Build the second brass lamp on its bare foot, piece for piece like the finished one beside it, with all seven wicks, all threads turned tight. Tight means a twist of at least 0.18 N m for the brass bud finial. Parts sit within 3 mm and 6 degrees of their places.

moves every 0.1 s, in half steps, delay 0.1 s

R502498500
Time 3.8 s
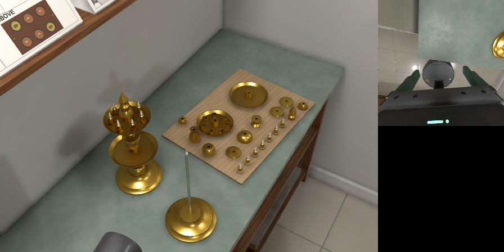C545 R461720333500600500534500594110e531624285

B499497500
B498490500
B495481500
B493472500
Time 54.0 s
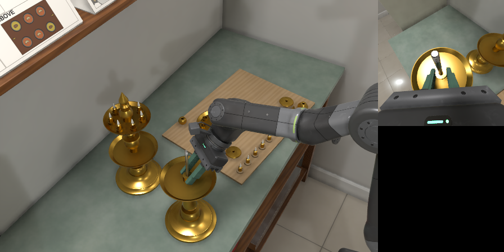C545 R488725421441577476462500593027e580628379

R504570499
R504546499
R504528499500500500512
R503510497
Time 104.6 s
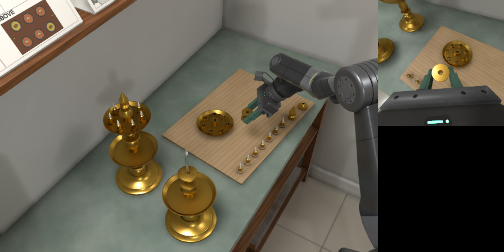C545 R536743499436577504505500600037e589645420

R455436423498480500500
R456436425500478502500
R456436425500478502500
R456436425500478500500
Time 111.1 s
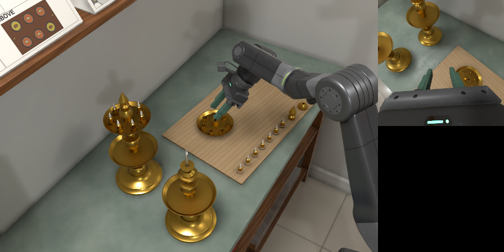C545 R510730494442581493489501599043e577646417

R501548595501528496500
R501554586501526496500
R500564566501522498500
R501568545502516500500
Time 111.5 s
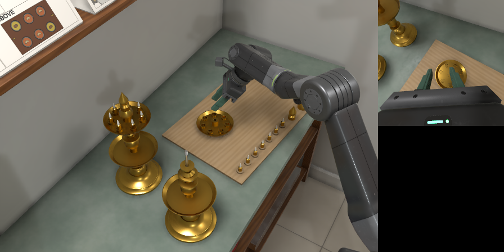C545 R511742515444583505510501599039e573659429

R500560525
R500544508
R500522500
hold
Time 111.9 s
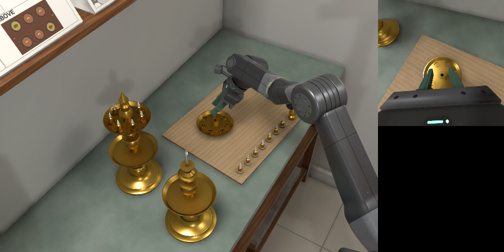C545 R511755522445583509517500599039e571667435

R501498496500502500500
hold
R500498498
R500502498
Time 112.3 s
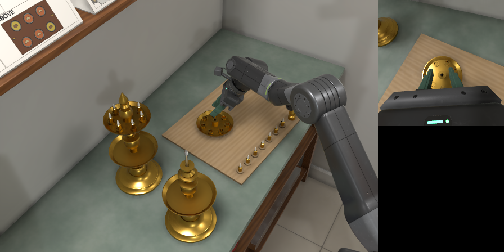C545 R511756522445583510518500598039e570667435

R501522498
R501542498
R501556498
R501556498
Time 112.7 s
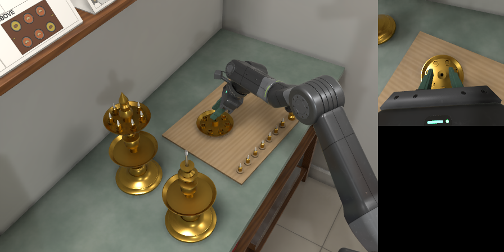C545 R511762522445583510518500598039e570670437

R501542498
R501522498
R501508498
R501502498
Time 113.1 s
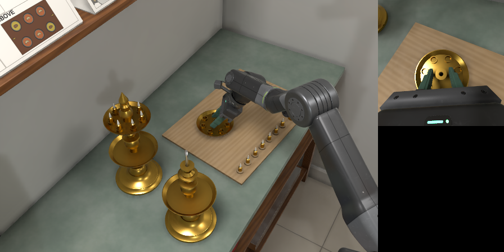C545 R511771522445583510518500598039e568674439

hold
R501498498500500500461
hold
hold
hold
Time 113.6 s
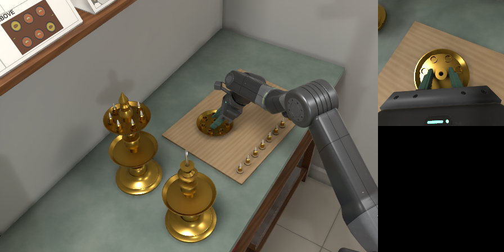C545 R511772522445583510518500598039e568674439

hold
hold
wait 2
R500478498
R499456496
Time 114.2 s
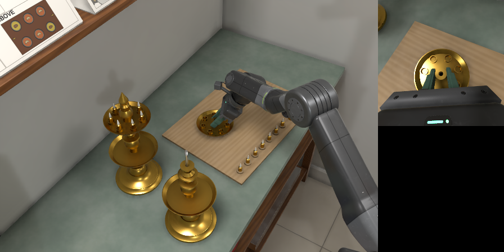C545 R511772522445583510518500598027e568674439

R500436492
R499428482500498502500
R495428466500496502500
R489432449502494500500
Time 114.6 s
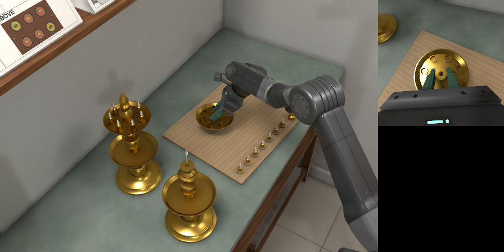C545 R511761520445583509517501598027e570668436

R485430434500492500500
R486424427500492500500
R486422423500492500500
R484420422500492500500
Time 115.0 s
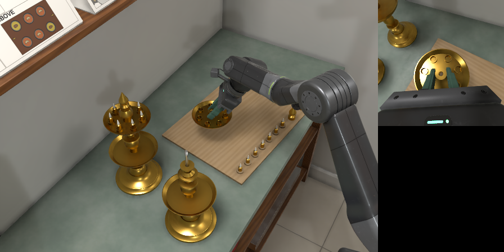C545 R507744505445583507512500599027e571655424

R485420423500492502500
R485422423500492502500
R484422422500492500500
R484422422500492500500
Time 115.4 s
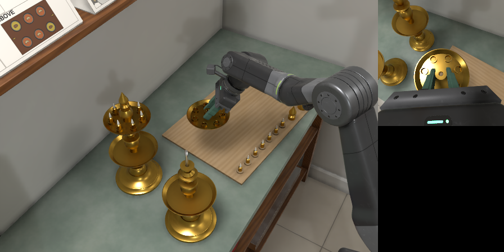C545 R503728488444583503506500600027e574643410

R485422423500492500500
R485422423500492500500
R483422424500492502500
R485422423500492502500
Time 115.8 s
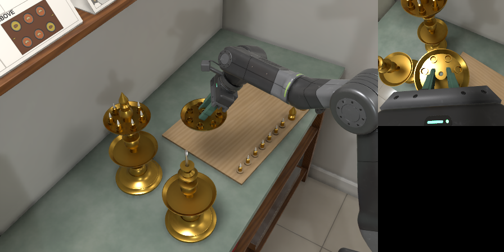C545 R499711471444583500500500600027e578634397

R485422423500492500500
R484422422498492500500
R484422422498492500500
R484426422500492502500
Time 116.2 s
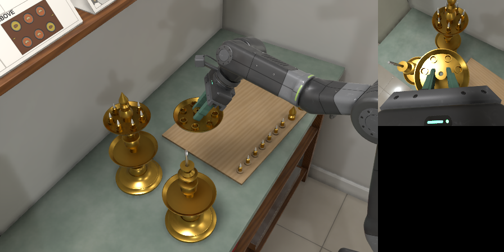C545 R495695454444583496494500600027e583628385

R484440420500492502500
R483456416
R483474416500498500500
R483486418
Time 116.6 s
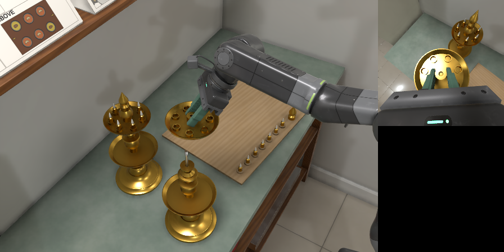C545 R491684436445583494490500599027e589625375

R487496431
R490502447
R495512466
R500520484
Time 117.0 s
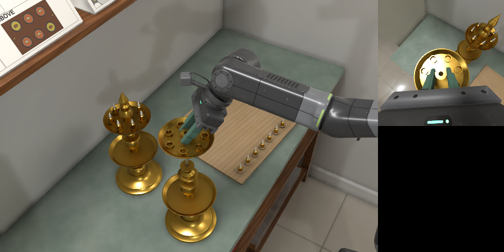C545 R488684423445583494489500599027e592623368

R503512495
hold
R504494499
hold
R501498498
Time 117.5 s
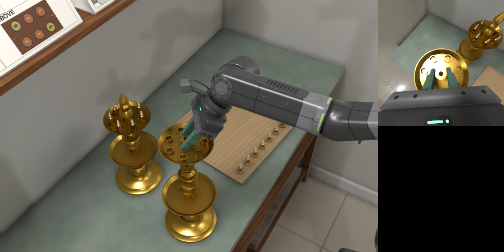C545 R488687421445583494489500599027e592623368

R501510498
R504524499
R504524499
R504518499
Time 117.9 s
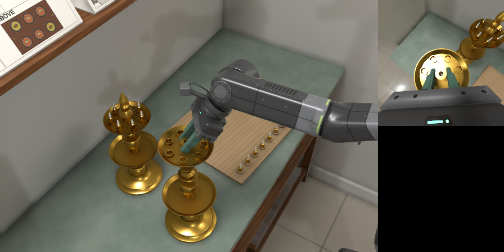C545 R487691421445583494489500599027e592623368

R503518497
R503528497
R502542500
R504552499
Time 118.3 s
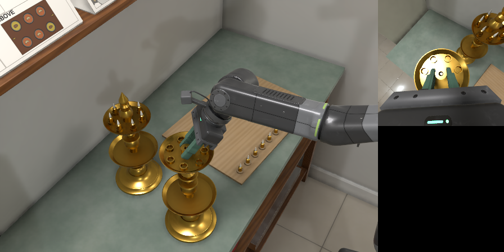C545 R487697421444583494489500599027e591624369

R504540499
R503524497500500500512
R501510498
hold
